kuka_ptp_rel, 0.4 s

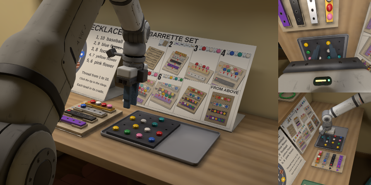R joints -40 46 77 1 58 105, 549 418 74, -1 0 -100, 91 42 -1, 29. Torso joints 443. Camera -9 -343 419, 58 75 -31, 80 -59 8

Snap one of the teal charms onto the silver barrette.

PTP_REL {A1 5.91, A2 0.82, A3 0.92, A4 -0.06, A5 -1.71, A6 -5.88}
